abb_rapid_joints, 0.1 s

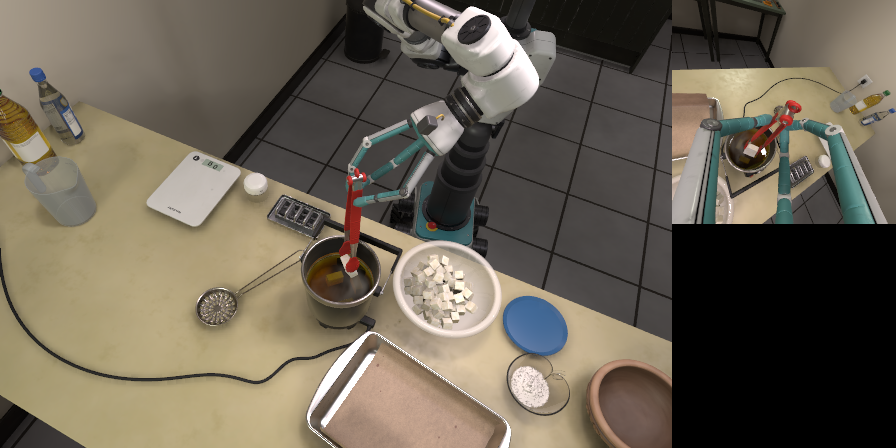R joints 142 19 -118 55 -101 103 -12, 717 -307 404, 37 -67 -65, -88 -48 0, 11, tips 0 -26 198, 4 2 198, -4 3 200. Torso joints 279. Base. Camera 1233 -253 1040, -57 -9 -82, -20 98 3
MoveAbsJ [142.2,19.5,-117.9,55.2,-100.9,103.0,-12.5], vmax, fine, tool0;
g_MoveTo 10.9;
Set_thumb [0.0,-26.5,198.5];
Set_index [3.7,2.4,198.4];
Set_middle [-3.7,2.9,199.5];
Set_torso [279.2];
Set_base [0.0,0.0,0.0];

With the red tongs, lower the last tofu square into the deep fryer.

MoveAbsJ [142.3,19.4,-117.9,55.4,-100.9,103.2,-12.2], vmax, fine, tool0;
g_MoveTo 20.0;
Set_thumb [0.0,-10.3,193.8];
Set_index [-15.7,-9.1,188.6];
Set_middle [18.2,-10.4,188.5];
Set_base [0.0,-0.1,0.0];
